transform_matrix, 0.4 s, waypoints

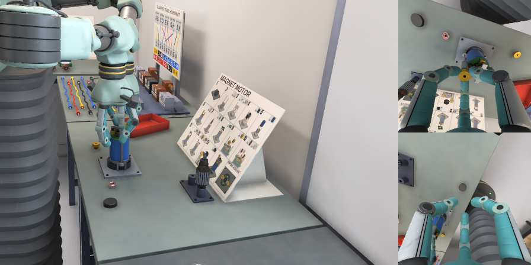R 378 -269 1000, 0 0 -100, -100 -2 0, 30, tips 0 -23 147, 20 11 147, -19 11 146. L 404 -61 962, 0 0 -100, -83 56 0, 20, tips 0 18 145, 15 -9 146, -15 -9 146. Base. Camera 391 -1198 1378, 19 91 -36, 98 -18 8
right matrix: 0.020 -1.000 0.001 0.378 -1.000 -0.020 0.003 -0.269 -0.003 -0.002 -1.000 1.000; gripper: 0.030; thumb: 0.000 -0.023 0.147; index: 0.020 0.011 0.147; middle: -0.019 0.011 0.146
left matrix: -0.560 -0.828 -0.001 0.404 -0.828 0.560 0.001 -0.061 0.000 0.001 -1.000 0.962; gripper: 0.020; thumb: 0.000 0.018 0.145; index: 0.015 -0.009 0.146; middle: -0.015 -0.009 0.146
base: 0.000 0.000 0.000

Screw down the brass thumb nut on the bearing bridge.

right matrix: 0.020 -1.000 0.002 0.378 -1.000 -0.020 0.003 -0.268 -0.003 -0.002 -1.000 1.000; thumb: 0.000 -0.022 0.146
left matrix: -0.807 -0.590 -0.003 0.403 -0.590 0.807 0.001 -0.061 0.002 0.002 -1.000 0.962; gripper: 0.005; thumb: 0.000 0.014 0.145; index: 0.008 -0.004 0.142; middle: -0.006 -0.006 0.142
